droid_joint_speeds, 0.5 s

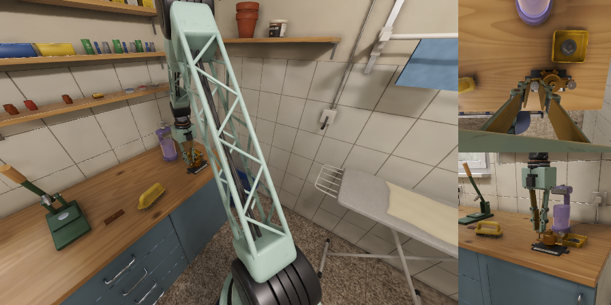R joints 24 38 104 0 38 164, 726 -304 100, 0 0 -100, -14 -99 0, 23. Torso joints 147. Base. Camera 35 142 713, 51 -63 -58, -78 -63 0

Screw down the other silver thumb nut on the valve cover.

[0.00, 0.00, 0.00, 0.00, 0.00, 0.04, 0.81, 0.000, 0.000, 0.000, 0.000]
